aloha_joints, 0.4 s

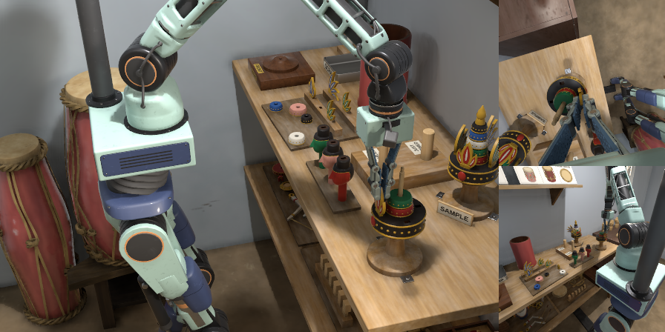R joints 26 38 -23 89 17 56 37, 438 -364 198, 1 0 -100, -100 1 -1, 7. Torso joints 425. Base. Camera -64 -1462 1045, 17 82 -55, 97 -23 -4
[0.453, 0.660, -0.400, 1.557, 0.295, 0.977, 0.639, 0.05, 0.425, 0.000, 0.000, 0.000]

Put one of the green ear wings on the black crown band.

[0.451, 0.654, -0.402, 1.556, 0.293, 0.984, 0.641, 0.16, 0.425, 0.000, 0.000, 0.000]
